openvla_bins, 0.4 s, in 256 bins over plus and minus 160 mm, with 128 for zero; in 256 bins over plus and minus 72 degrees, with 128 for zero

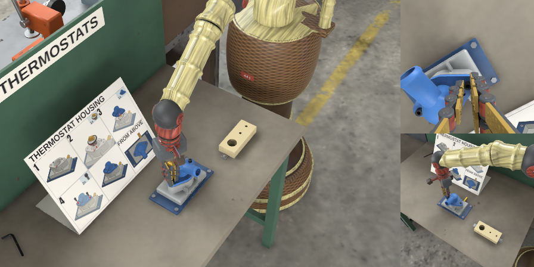R -89 135 1646, 0 67 74, -89 34 -30, 10. Camera 1405, -1 -67 -74

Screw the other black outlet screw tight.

128 128 128 129 158 160 48
